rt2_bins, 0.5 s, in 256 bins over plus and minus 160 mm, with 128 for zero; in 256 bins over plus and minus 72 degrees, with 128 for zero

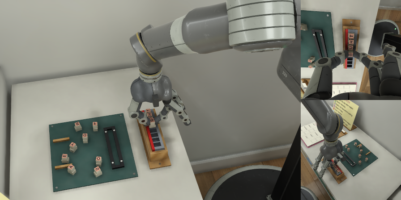R 468 -179 86, -3 0 -100, -99 12 3, 9, tips 0 -18 175, 30 98 175, 0 14 177, -30 99 175. Camera 749 579 1001, -24 -65 -72, -94 33 1

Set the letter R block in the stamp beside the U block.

0 128 128 120 128 128 128 255 128 128 128 128 128 128 128 128 128 128 128 128
